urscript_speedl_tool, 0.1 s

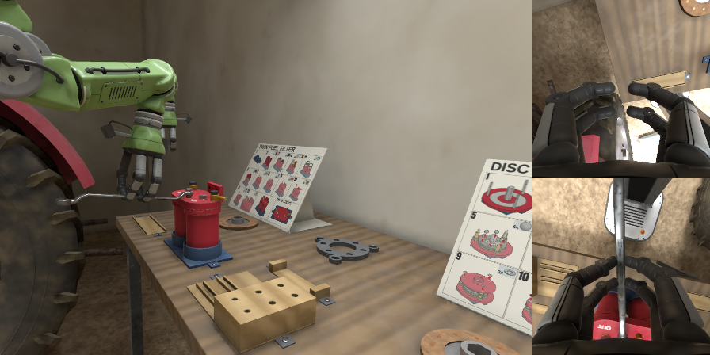R -280 139 671, -14 98 -16, -74 0 67, 6, tips 19 -11 146, 18 11 146, -18 11 145, -18 -11 146. L -367 77 1182, 0 100 0, 33 0 -94, 15, tips 19 15 131, 18 -16 131, -18 -15 131, -18 16 131. Base. Camera 1109, 0 14 99, 100 -2 0

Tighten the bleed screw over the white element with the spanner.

speedl(in_tool([0.002, 0.071, -0.009, -0.15, -0.08, 0.59]), a=5) # right
rq_move(255) # right
set_thumb([0.000, 0.000, 0.000]) # right
set_index([0.000, 0.000, 0.000]) # right
set_middle([0.000, 0.000, 0.000]) # right
set_ring([0.000, 0.000, 0.000]) # right
speedl(in_tool([0.000, 0.000, 0.000, 0.00, 0.00, 0.00]), a=5) # left
rq_move(224) # left
set_thumb([0.000, 0.000, 0.000]) # left
set_index([0.000, 0.000, 0.000]) # left
set_middle([0.000, 0.000, 0.000]) # left
set_ring([0.000, 0.000, 0.000]) # left
set_base([0.000, 0.000, 0.00])
